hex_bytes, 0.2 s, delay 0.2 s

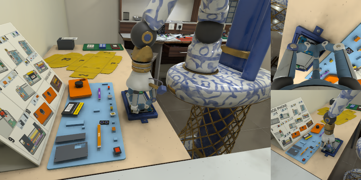R 26 337 484, -1 100 -2, -98 -1 -20, 0, tips 0 -5 131, 6 3 131, -5 4 131. Base. Camera 360, 2 47 88, 100 -5 0

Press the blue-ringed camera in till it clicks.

803803736800800800EE1800800800800800800800800800800800800
